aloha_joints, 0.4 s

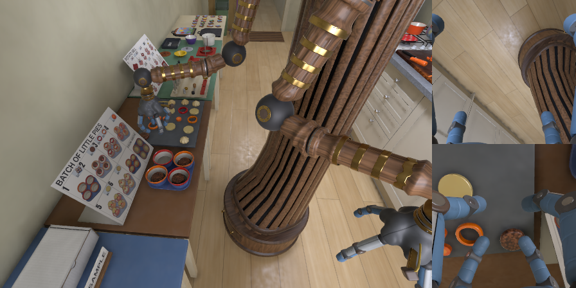R joints 9 8 -3 80 1 -88 -19, 590 -298 88, 0 1 -100, 97 23 0, 73, tips 0 -47 179, 46 0 179, 0 46 179, -46 0 178. L joints -23 26 128 120 -20 -103 53, 110 589 223, 0 0 -100, 97 -25 0, 195, tips 0 110 179, 110 0 179, 0 -110 179, -110 0 179. Torso joints 707. Base. Camera 580 623 841, -23 -66 -72, -94 34 -1
[-0.401, 0.450, 2.232, 2.102, -0.356, -1.800, 0.922, 1.00, 0.000, 0.110, 0.179, 0.110, 0.000, 0.179, 0.000, -0.110, 0.179, -0.110, 0.000, 0.179, 0.154, 0.134, -0.044, 1.402, 0.014, -1.537, -0.339, 0.38, 0.000, -0.047, 0.179, 0.046, 0.000, 0.179, 0.000, 0.046, 0.179, -0.046, 0.000, 0.178, 0.707, 0.000, 0.000, 0.000]

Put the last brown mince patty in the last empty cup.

[-0.401, 0.450, 2.233, 2.101, -0.354, -1.799, 0.921, 1.00, 0.000, 0.110, 0.179, 0.110, 0.000, 0.179, 0.000, -0.110, 0.179, -0.110, 0.000, 0.179, 0.228, 0.308, -0.099, 1.143, 0.035, -1.444, -0.384, 0.38, 0.000, -0.046, 0.179, 0.046, 0.000, 0.179, 0.000, 0.046, 0.178, -0.046, 0.000, 0.178, 0.707, 0.000, 0.000, 0.000]
